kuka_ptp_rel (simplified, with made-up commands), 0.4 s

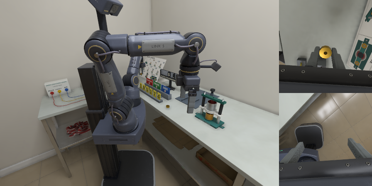R joints 18 -2 17 92 -20 89 0, 364 -315 314, 0 0 -100, 0 -100 0, 110. L joints 55 21 -40 78 15 65 31, 109 688 130, 0 0 -100, 81 59 0, 29. Torso joints 523. Base. Camera 226 -788 588, -9 90 -43, 100 7 -6

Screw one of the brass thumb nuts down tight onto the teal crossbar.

L: PTP_REL {A1 -21.10, A2 -11.07, A3 -0.27, A4 13.54, A5 -14.36, A6 -3.92, A7 23.95}
L: GRIP(24.0)
